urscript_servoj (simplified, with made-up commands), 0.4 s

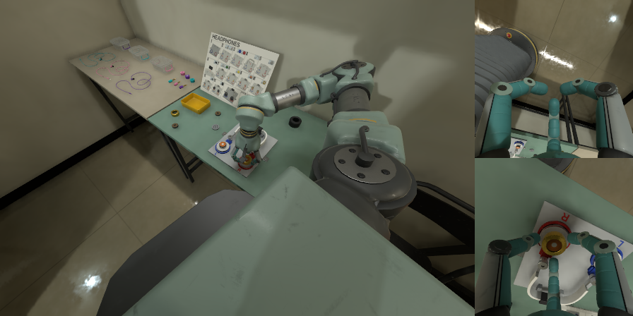R joints 75 71 -94 133 -136 96 -150, 330 -320 48, 0 0 -100, 100 9 0, 50, tips 0 -33 146, 29 17 147, -29 16 147. L joints 74 80 -60 134 -127 128 74, 314 369 199, 0 0 -100, 42 91 0, 22, tips 0 19 133, 17 -10 132, -17 -9 133. Torso joints 360. Base. Head -41 55. Camera 78 -47 583, 43 -37 -82, -66 -75 0
right: servoj([1.3039, 1.2342, -1.6467, 2.3273, -2.3750, 1.6755, -2.6186])
right: rq_move(164)
right: set_thumb([0.000, -0.033, 0.146])
right: set_index([0.029, 0.017, 0.147])
right: set_middle([-0.029, 0.016, 0.147])
left: servoj([1.2953, 1.3985, -1.0494, 2.3444, -2.2235, 2.2281, 1.2862])
left: rq_move(215)
left: set_thumb([0.000, 0.019, 0.133])
left: set_index([0.017, -0.010, 0.132])
left: set_middle([-0.017, -0.009, 0.133])
set_torso([0.360])
set_base([0.000, 0.000, 0.0000])
set_head([-0.7184, 0.9672])

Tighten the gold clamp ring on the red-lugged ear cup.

right: servoj([1.3089, 1.2283, -1.6745, 2.3184, -2.3792, 1.6517, -2.7829])
right: rq_move(165)
right: set_index([0.029, 0.016, 0.147])
left: set_thumb([0.000, 0.018, 0.133])
left: set_middle([-0.016, -0.009, 0.133])
set_head([-0.7163, 0.9672])
